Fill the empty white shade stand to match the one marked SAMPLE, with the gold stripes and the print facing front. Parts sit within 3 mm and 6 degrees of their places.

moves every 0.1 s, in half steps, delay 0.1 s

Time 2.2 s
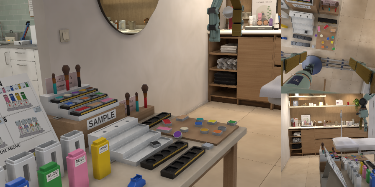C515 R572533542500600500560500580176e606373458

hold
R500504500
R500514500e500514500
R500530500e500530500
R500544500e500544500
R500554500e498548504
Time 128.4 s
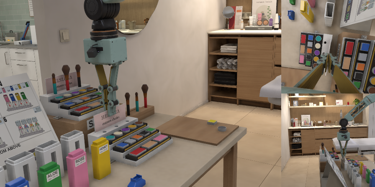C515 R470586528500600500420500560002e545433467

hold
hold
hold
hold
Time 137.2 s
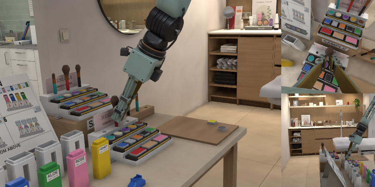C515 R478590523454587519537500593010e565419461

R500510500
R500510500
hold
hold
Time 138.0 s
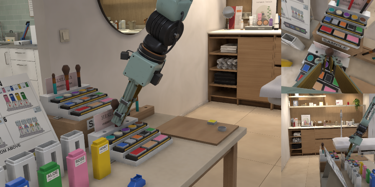C515 R478592523454587519537500593013e564420462

hold
R504494498
R513476495
R523454491
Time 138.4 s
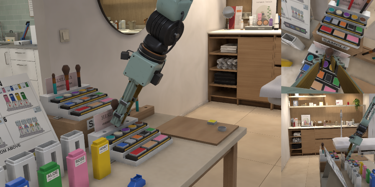C515 R478592523454587519537500593024e564420462

R536430484
R547416481500500500504
R549408492
R547414508498502500500
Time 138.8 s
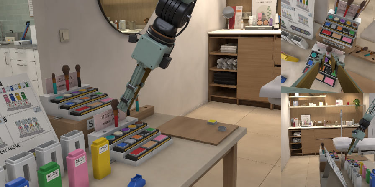C515 R486576520453586519537499593025e575412454

R544432537496506498500
R539458579498510498500
R531490616498512498500
R525514630498514498500
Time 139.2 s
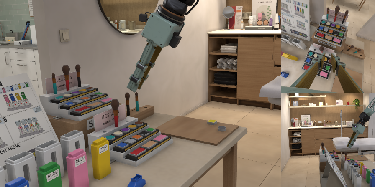C515 R494564530454587521542500591028e587406449

R523524632500516498500
R523530628502518500500
R523540626504518500500
R522546623506518501500
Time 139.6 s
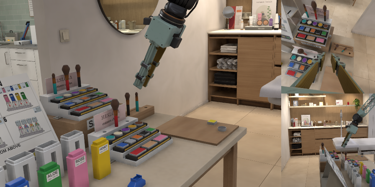C515 R499569557457587523551502586028e584413464

R514556616506516501500
R504570605504514500500
R492578584
R480572554
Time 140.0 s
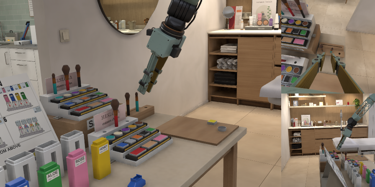C515 R502581579460588527558502581028e580423482

R479552526
R483526510
R492510503506502501500
R498500500504502500500
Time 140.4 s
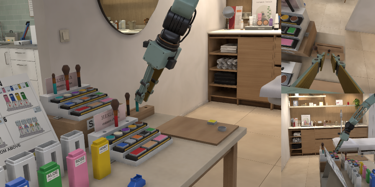C515 R498591585460587528559501581028e575432491

R498500500
hold
hold
R489522509
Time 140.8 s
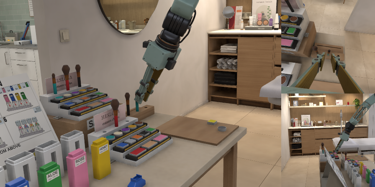C515 R498591584460587530559500580028e574432490

R482542516
R480546516500502500500
R489524509502502500472
hold
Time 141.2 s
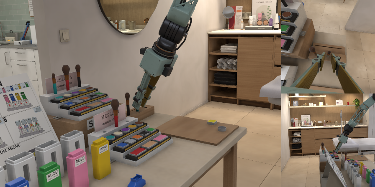C515 R495598587460587530560500580028e571436494

hold
R500498500500500500500
R500500500
hold
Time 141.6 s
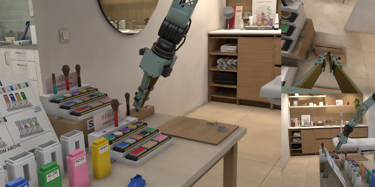C515 R495598587460587530560500580011e570437495

R500496500
R500476500
R500450500
R502412500
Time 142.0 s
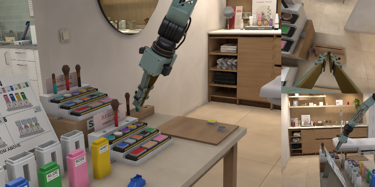C515 R495595587460587530560500580010e571436494

R500386500
R499368494
R494370483498498500500
R483386456500494500500
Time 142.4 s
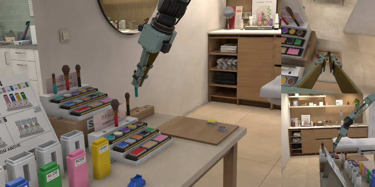C515 R495572586460587530560499580010e577426484

R473404422500492500500
R462426397500490500500
R461438387498488498500
R460448380496486500500
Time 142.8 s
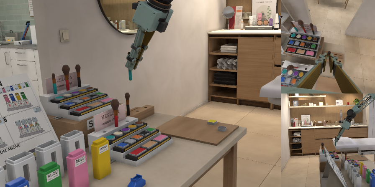C515 R489553570459586529556498583010e581416468

R458454378496486500500
R456462376496486500500
R454470376496486500500
R454482374496486500500
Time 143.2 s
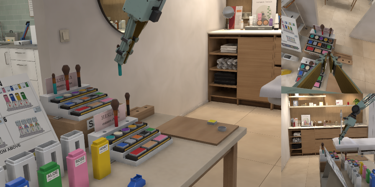C515 R481544546457586526549498587010e584408452

R454496374496486502500
R458522378496486502500
R461552389496486502500
R470588416496488502500
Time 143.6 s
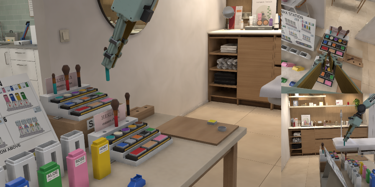C515 R473545521455586522541498591010e585404440

R482612448496492502500
R493612477
R499598492496496500500
R502584500
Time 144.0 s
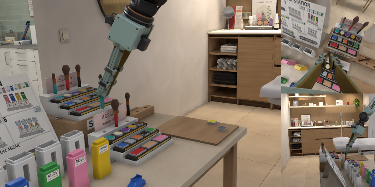C515 R469565511453586519537499593010e575408442

R500574502
R500558500
R502538498
R502522500
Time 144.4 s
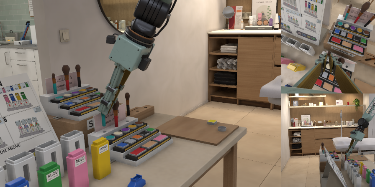C515 R469579511454587518536500593010e567414449

R502510500
R502504500
hold
hold
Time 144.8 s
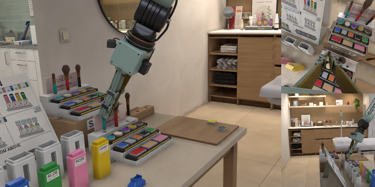C515 R469581511454587518536500593010e565415451

R500502500
R500506500
R498510500
R498512500
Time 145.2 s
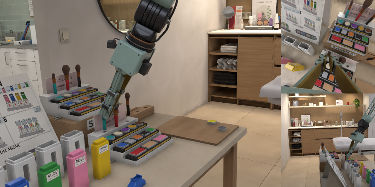C515 R469582511454587518536500593010e565415451

R500512500
R500510500502502502500
R500510500
R500512500500500500500
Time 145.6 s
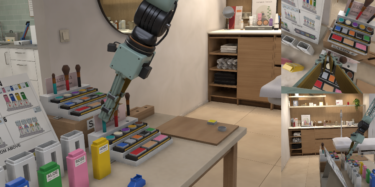C515 R469584511453586519537500593010e564416452

R502512500
R500512500
R500512500
R500514500
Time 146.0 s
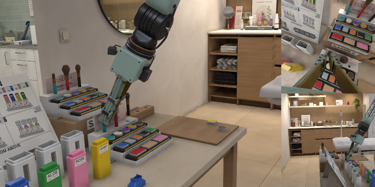C515 R469587511453587518537500593010e562417453

R500514500
R500512500
R500512500
R500512500
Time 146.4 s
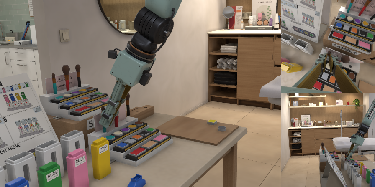C515 R469589511454587518537500593010e561418454

R500512500
R500510500
R500510500
hold
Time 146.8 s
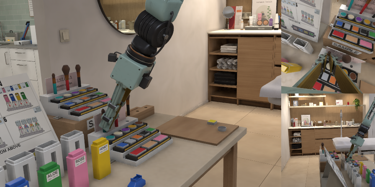C515 R469592511454587518537500593010e559419455

hold
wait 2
R500500500500500500513
hold
hold
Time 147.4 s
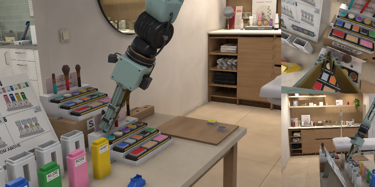C515 R469592511454587519537500593010e559420456

hold
hold
hold
R504494498
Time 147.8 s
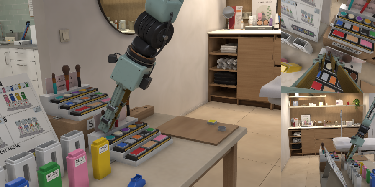C515 R469592511454587519537500593024e559420456

R511480495
R521462490
R530446487
R536436486500500500504
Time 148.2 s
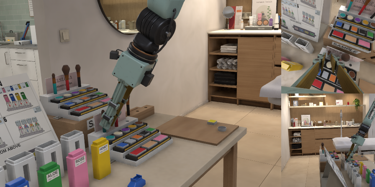C515 R471588510453586519537500593024e562417453

R538432484
R538432482
R536432488
R534430498498504498500
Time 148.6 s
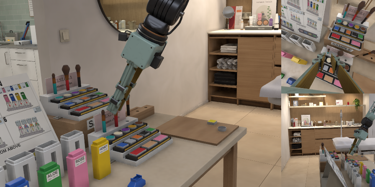C515 R478574507453586519537500593028e575409445

R532430506498506498500
R531426526498508498500
R534422556498510498500
R538434589498512498500
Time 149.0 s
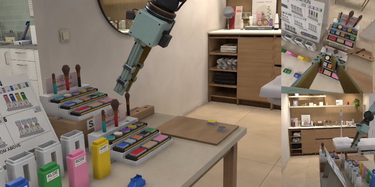C515 R485559508454586520540500592028e587403437

R538456609500514498500
R536484621500516498500
R538502623502518498500
R540518623502516500500
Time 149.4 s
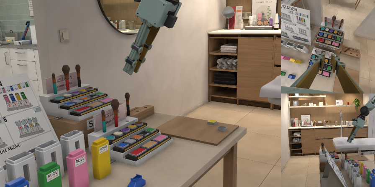C515 R492549528456587523548501588028e592402441

R538530619504516500500
R535550613504516500500
R526566604504514498500
R506586585504510498500
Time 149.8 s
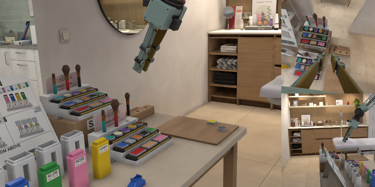C515 R500554553459587527556502583028e589408455

R478600564
R458612545
R451614541
R456600535
